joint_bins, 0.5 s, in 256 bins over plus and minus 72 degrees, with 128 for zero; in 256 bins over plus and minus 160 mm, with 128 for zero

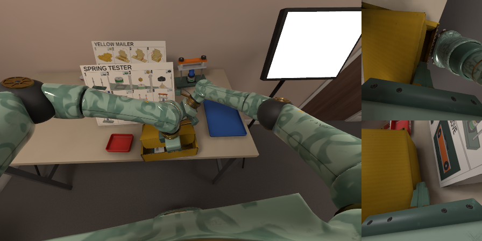R joints 68 19 -82 53 135 -77 -45, 530 -48 49, -18 64 -75, 97 0 -24, 0. L joints 90 9 -109 103 100 -80 29, 374 -25 94, 3 -8 -100, -100 0 -3, 0. Torso joints 357. Base. Head -9 53. Camera 132 -11 586, 60 -9 -80, -15 -99 0

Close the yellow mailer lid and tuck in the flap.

128 128 128 128 128 128 128 0 126 127 127 127 126 129 128 0 128 128 128 128 128 128
